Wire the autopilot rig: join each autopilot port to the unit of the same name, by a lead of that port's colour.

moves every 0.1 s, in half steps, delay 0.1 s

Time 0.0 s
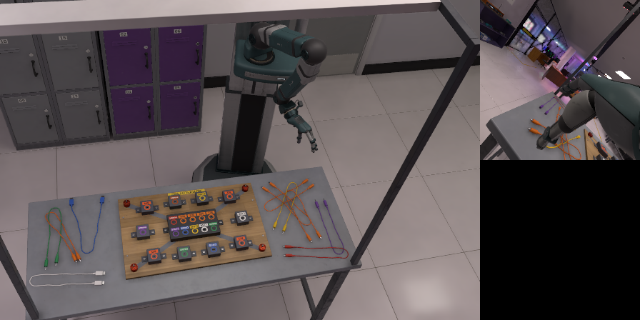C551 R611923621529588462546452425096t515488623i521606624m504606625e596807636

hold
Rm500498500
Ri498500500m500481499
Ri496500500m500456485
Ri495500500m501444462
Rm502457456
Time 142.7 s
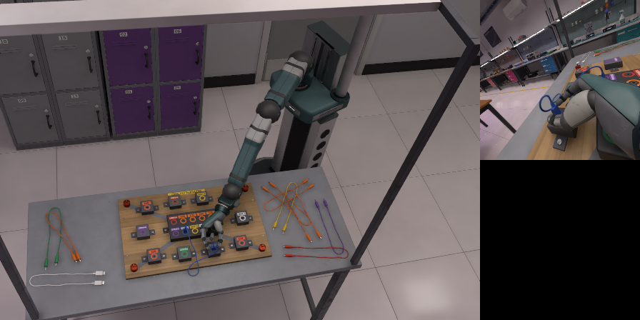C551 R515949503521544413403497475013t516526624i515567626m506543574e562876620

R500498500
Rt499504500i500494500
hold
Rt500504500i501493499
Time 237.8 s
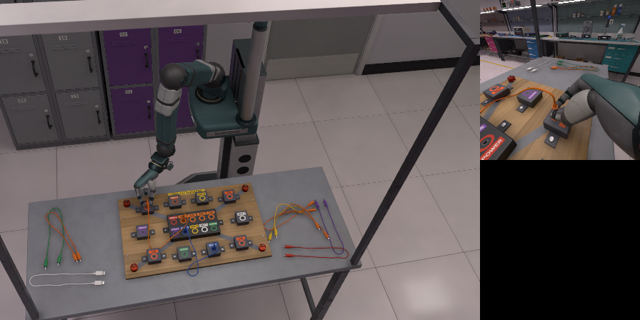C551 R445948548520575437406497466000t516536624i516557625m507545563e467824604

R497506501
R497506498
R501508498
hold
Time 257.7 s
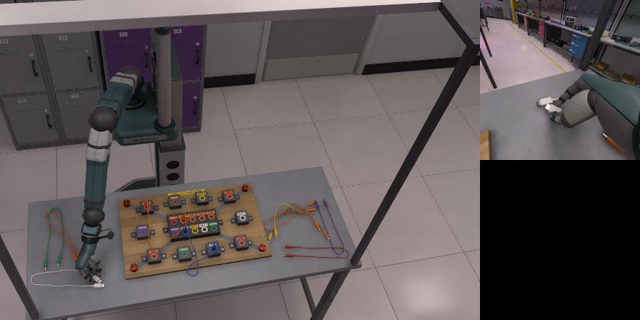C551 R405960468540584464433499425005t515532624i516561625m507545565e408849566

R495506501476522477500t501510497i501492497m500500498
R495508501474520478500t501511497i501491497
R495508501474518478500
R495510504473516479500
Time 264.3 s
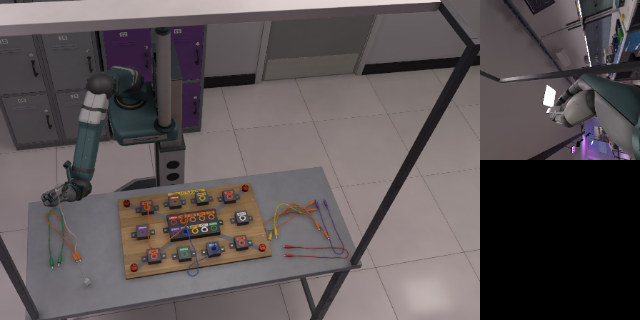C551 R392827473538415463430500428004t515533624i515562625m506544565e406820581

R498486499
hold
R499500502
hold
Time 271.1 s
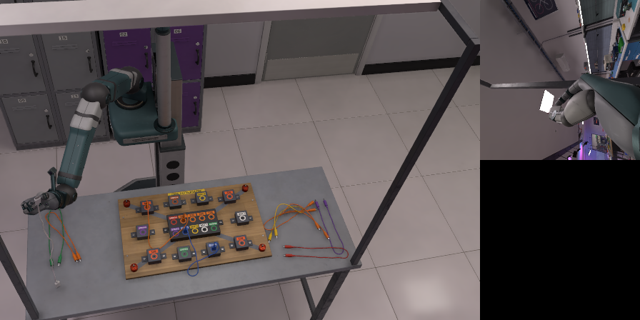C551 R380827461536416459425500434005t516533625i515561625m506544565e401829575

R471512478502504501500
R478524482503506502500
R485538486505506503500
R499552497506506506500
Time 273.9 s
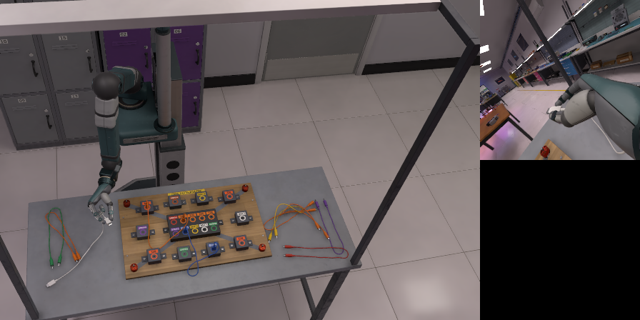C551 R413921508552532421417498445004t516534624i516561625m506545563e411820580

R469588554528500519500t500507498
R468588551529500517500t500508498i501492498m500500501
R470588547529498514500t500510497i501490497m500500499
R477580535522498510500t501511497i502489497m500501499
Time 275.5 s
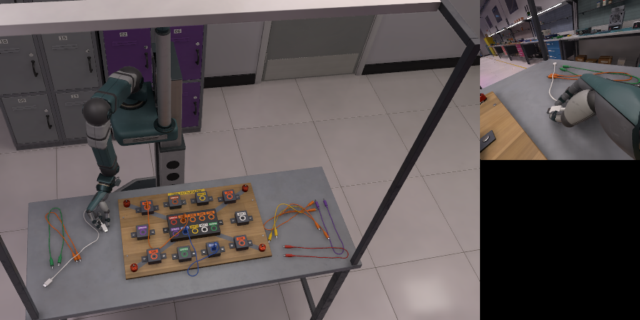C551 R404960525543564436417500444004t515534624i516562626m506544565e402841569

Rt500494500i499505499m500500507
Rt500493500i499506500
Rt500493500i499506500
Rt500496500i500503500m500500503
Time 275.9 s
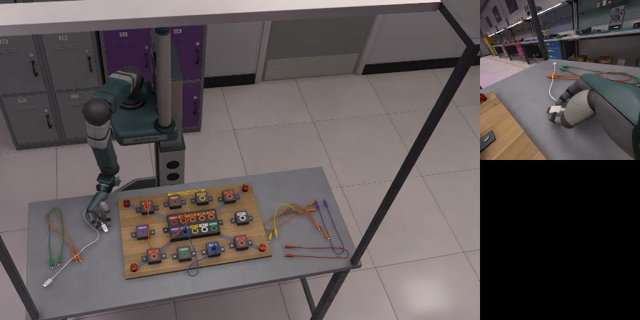C551 R404960525543564436417500444010t515529624i515565625m507544571e402841569

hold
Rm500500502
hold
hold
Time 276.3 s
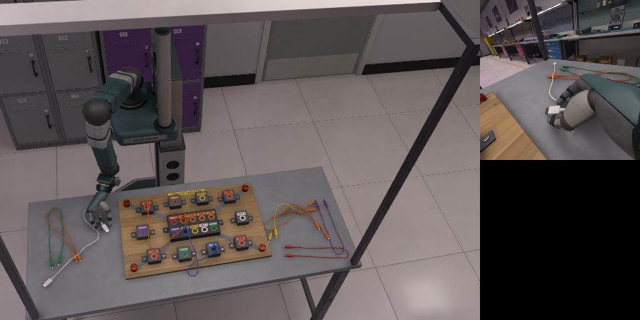C551 R404960525543564436417500444015t515526624i515568625m507544574e402841569

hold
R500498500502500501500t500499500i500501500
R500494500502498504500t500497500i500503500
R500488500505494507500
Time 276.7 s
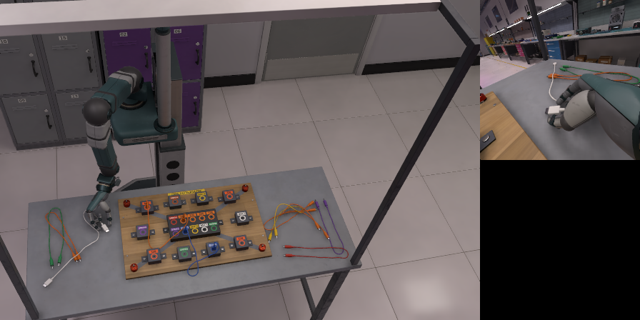C551 R404960525543564436417500444016t515525624i515569625m507544574e403841569

R501478498510490515500
R502468497513484521500
R502464497515482525500
R502462497517480526500
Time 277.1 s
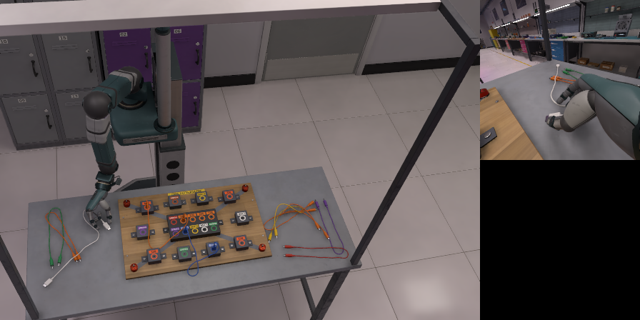C551 R404956525540572444421495438020t515523624i515571625m507544574e403834572

R502464497518480524500
R502466497516480521500
R502474497511484516500
R501484498507490511500
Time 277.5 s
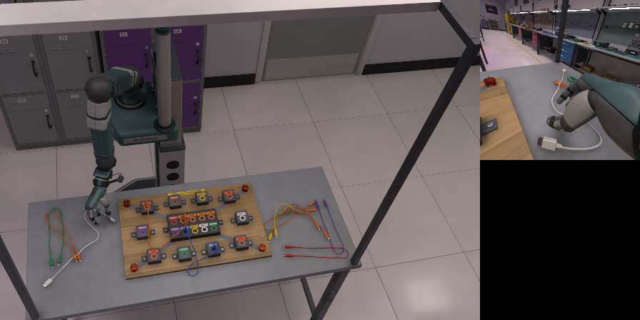C551 R404949525533584458432491427020t515523624i515571625m507544574e405822580

R500492500
R501496498502498501500
hold
hold
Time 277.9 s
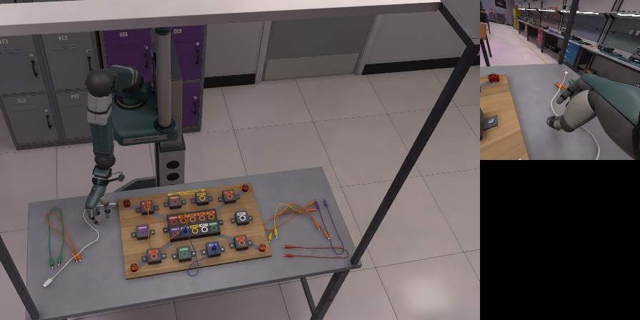C551 R404947525531588463437490423020t515523624i515571625m507544574e406819582

hold
R491486511500502500500
R483470520500504500500
R482448522500506500500
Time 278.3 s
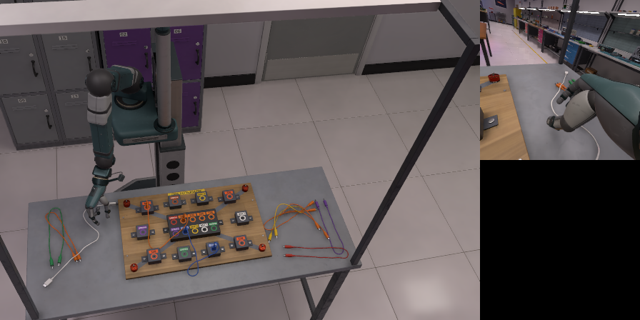C551 R403946525531588463436490424020t515523624i515571625m507544574e405818583

R486432520499502502500
R492426514499494509500
R496432507502486517500
R499446502501482522500
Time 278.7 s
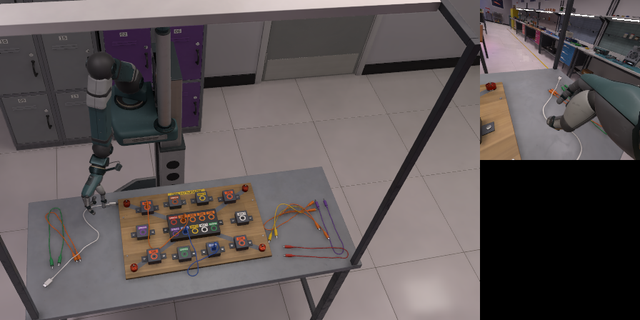C551 R400933529528588462436488424020t515523624i515571625m507544574e406807594

R503462499501480522500
R503476499501484519500
R501486498500490512500
R501494498
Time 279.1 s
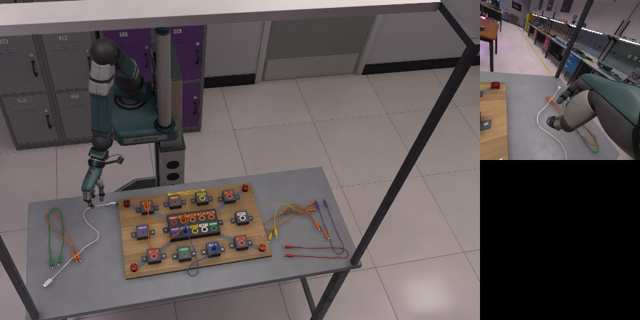C551 R400925529519592466449480417020t515523624i515571625m507544574e408800603

hold
hold
hold
B501500499
B506500489
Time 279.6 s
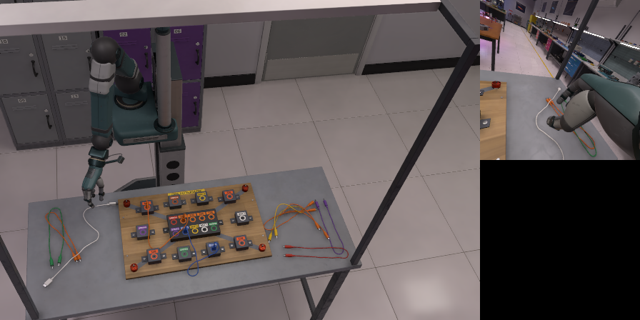C551 R400924529518593466450479416020t515523624i515571625m507544574e408800603

B516500472
R495500501 B525499457
R492500502500500500500 B529499453
B525499461
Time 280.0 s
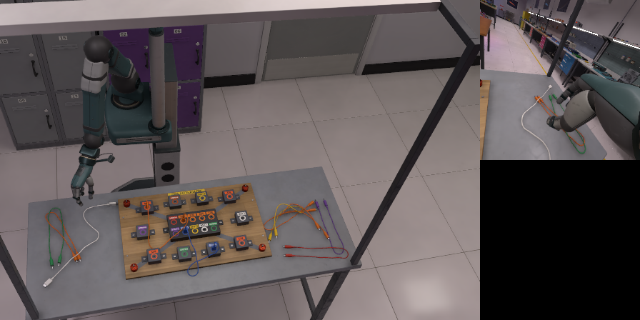C551 R385924531515593465444479420020t515523624i515571625m507544574e399800604

R504498500 B515500477
B508500493
R505498499 B514500499
R500500500 B530500499
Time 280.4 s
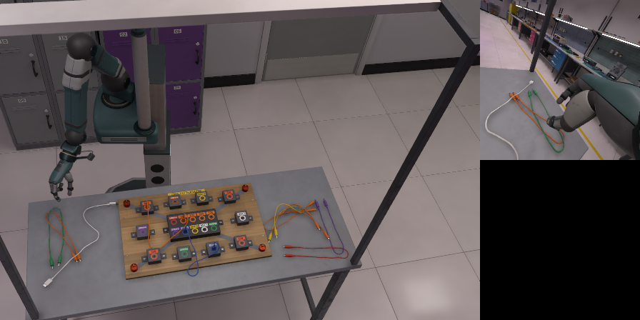C551 R368924534512593464438479424020t515523624i515571625m507544574e388800605

B545500499
B555500500
B558500500
B554500501
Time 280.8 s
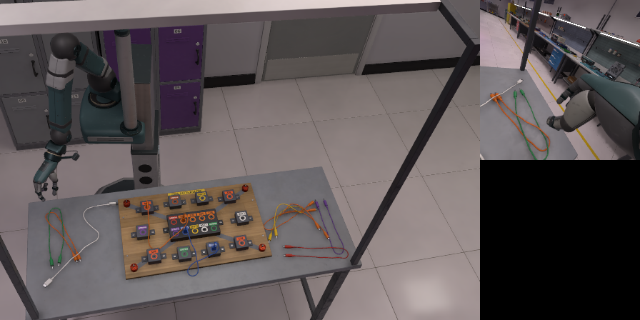C551 R351924532512593464438479425020t515523624i515571625m507544574e371800604

B545500501
B532500501
B516500501
B509500509
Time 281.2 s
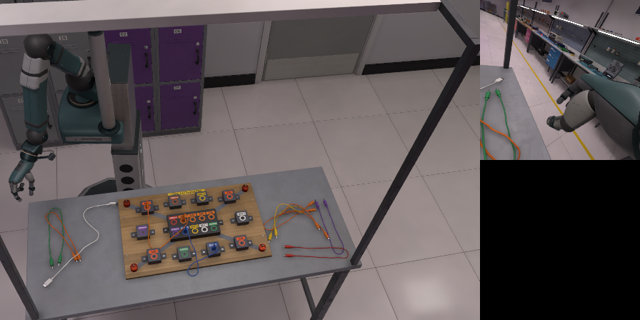C551 R331924531512593464438479425020t515523624i515571625m507544574e352800602

B513501524
R500500500 B523501540
B529502548
B526501543
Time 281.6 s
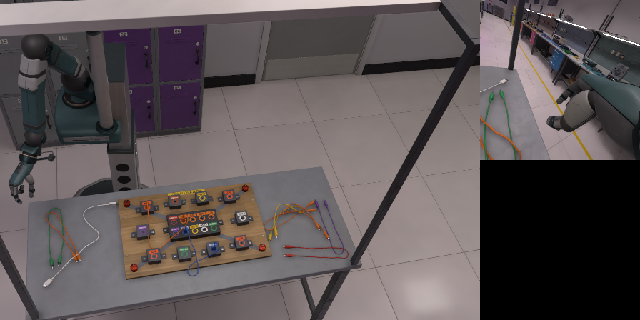C551 R334924527514593465443478421020t515523624i515571625m507544574e349800600

B516501528
hold
hold
hold
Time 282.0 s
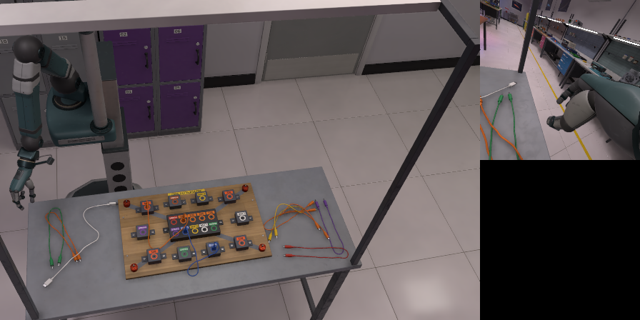C551 R337924522517593466450479416020t515523624i515571625m507544574e345800596

R497500501
hold
hold
hold
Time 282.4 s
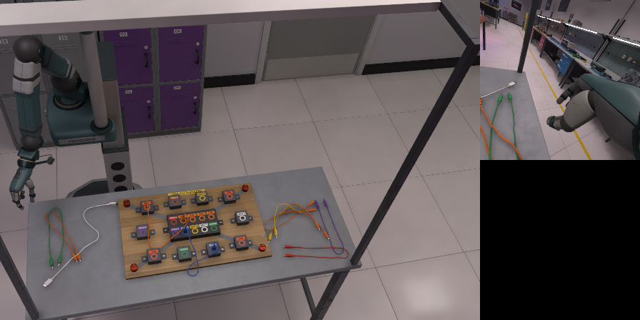C551 R336924522517593466449479416020t515523624i515571625m507544574e345800596

hold
R504502493501496503500
R508504486500490507500
R513508473500484516500
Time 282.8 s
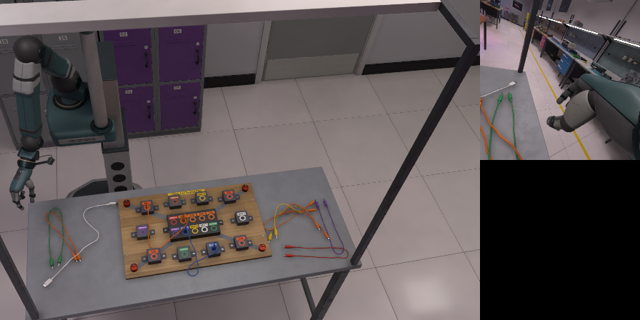C551 R337924522516593467451478415020t515523624i515571625m507544574e345800596

R518512462501476522500
R522514455502474524500
R526516452501472526500
R526516452498472527500
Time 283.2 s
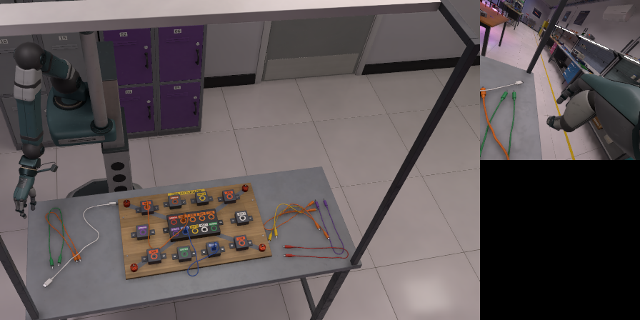C551 R340927514507595469470473409020t515523624i515571625m507544574e347803591

R526516452498472527500
R527516453498472527500
R527516453498472527500
R528516452497472529500
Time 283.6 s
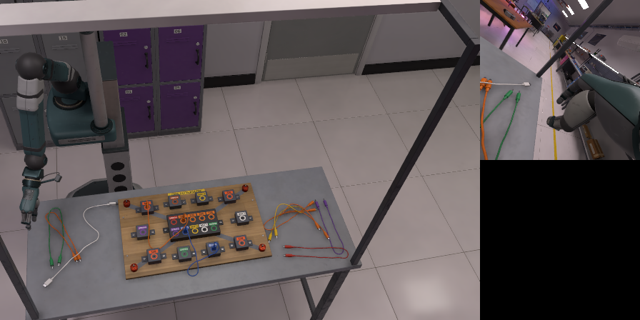C551 R345930504494595469495468405020t515523624i515571625m507544574e349808584

R527516451497474529500
R526516452497474529500
R527516453497474529500
R527518453497474529500
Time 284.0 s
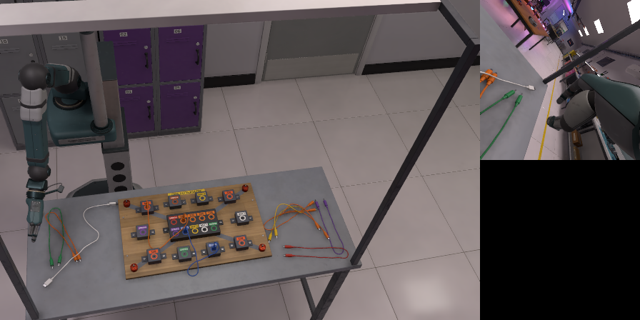C551 R349934493480591465520468407020t515523624i515571625m507544574e352814578

R527518453496476530500
R527518453494476529500
R527518453494476529500
R526520452494476529500
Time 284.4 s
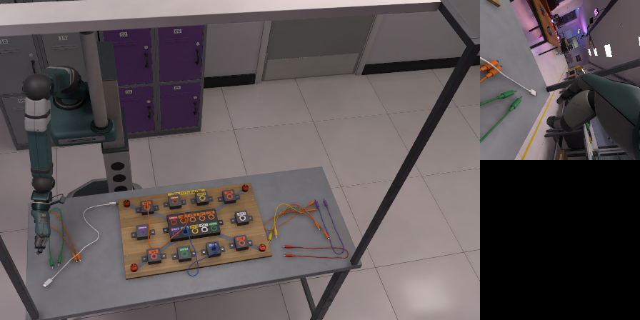C551 R354937483468585457543473414020t515523624i515571625m507544574e355821572

R528520452494476529500
R528518452493476531500
R526518452493476531500
R526522452493478531500
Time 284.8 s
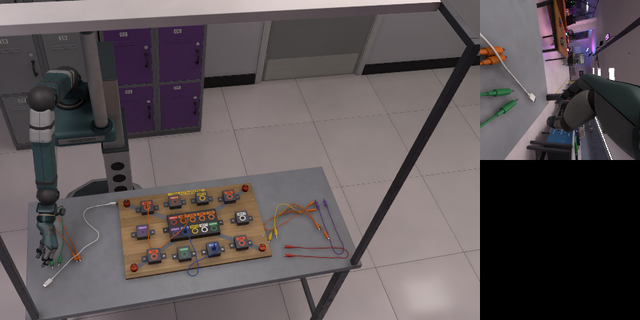C551 R359941472458575448562482424020t515523624i515571625m507544574e358829567

R525530454494478529500
R520548465496484523500
R515562479496490514500
R508556491
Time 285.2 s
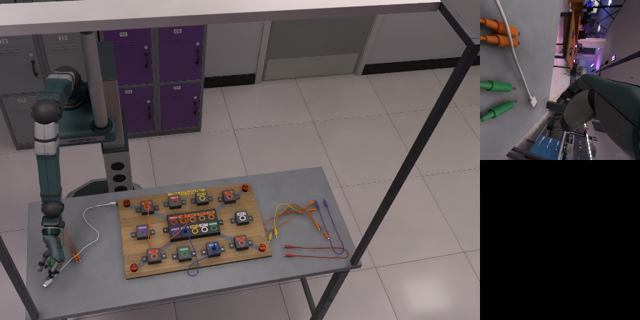C551 R363949463453564440574492434020t515523624i515571625m507544574e361839562

R503538499499498502500
R501518503
hold
hold
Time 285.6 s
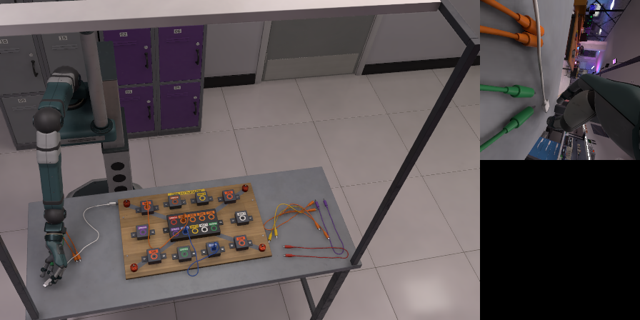C551 R364956463452563439575493435020t515523624i515571625m507544574e362847559

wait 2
R505510503t501501500
R510522503500498500500t500505499i500496499m500500499
R508524502t500505500i500496500m499500500
R503518502i500496500
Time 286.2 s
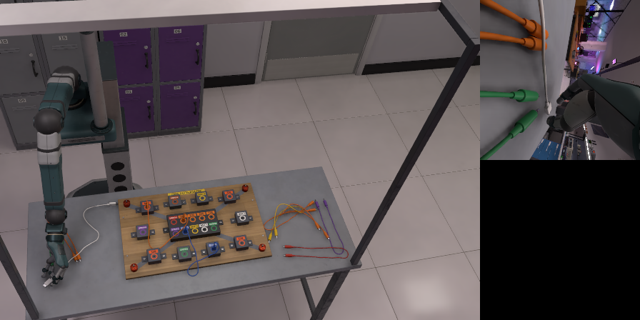C551 R365958463453563438576493435018t515524624i515571625m507544574e362849558

R499512502t500503501i500497501m500500501
R499508502t500499500i499500500
R500506500t501505499i500495499m500500499
R500506500t502510498i501490498m500500497
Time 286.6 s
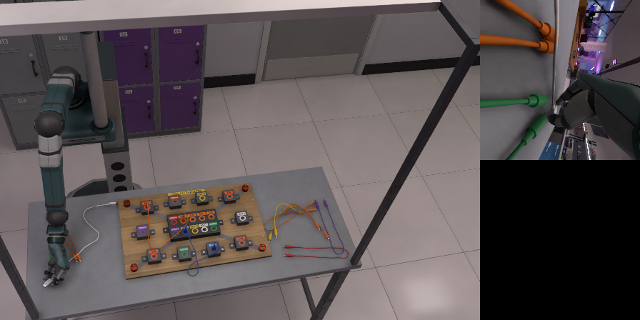C551 R365961463453563438576493435012t514528624i515567626m506544574e362851558

R500506500t503513497i502488497
Rt503507499i501494499m500500497
Rt503508498i501493498m500500497
Rm500500497
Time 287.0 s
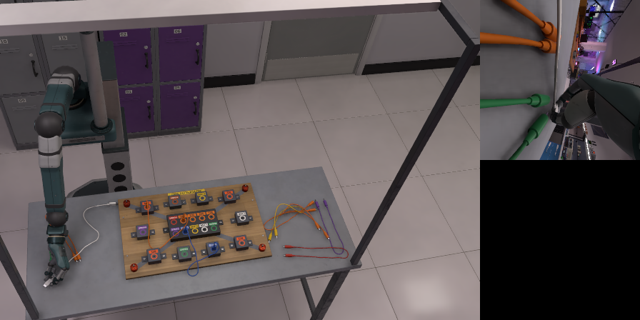C551 R365961463453563438576493435004t513533623i516561624m506544571e362852557

Rt503509498i501491498m500500497
Rm500500497
hold
Rt503511497i501491497m500500497
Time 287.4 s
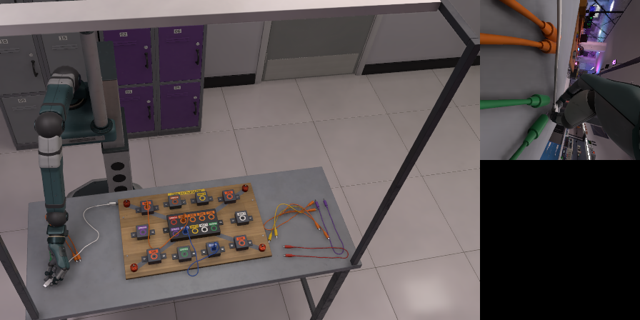C551 R365961463453563438576493435004t513533624i516560625m506544567e362852558

R501500503500500500500t504512497i502490497m500500497
R503482506498498503500
R506460510494496506500i502489497m500501498
R512444523486490513500t501508498i500493498
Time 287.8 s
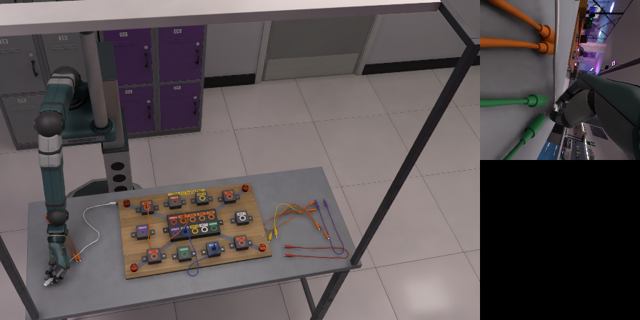C551 R366959464453561437577494436004t514533624i516561625m506544564e362850558

R518440536479486520500t500504499i500495498
R521440543474484524500t500505499m500500501
R523438544474484524500t500507498i501493498
R524434546474486524500t500508498i501492498m500501500
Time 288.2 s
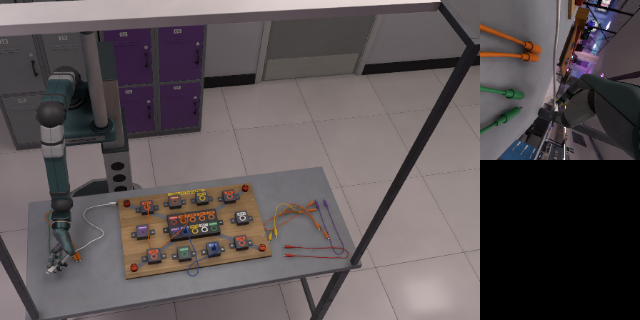C551 R370946471452544424583496445005t514533624i515561625m507545564e365841561

R528428551472486523500t501510497i502491497m500500499
R529426557472486521500t501511497i502489497
R532424560475488515500t501512496i502488496
R534422561479488513500
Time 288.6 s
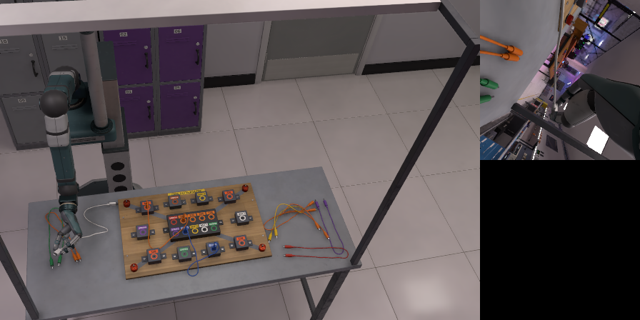C551 R376930482455521413589499454004t514533624i516561625m507545563e368832566

R534422561477490512500
R533422554474490513500
R530424543469492514500
R527428530466494515500
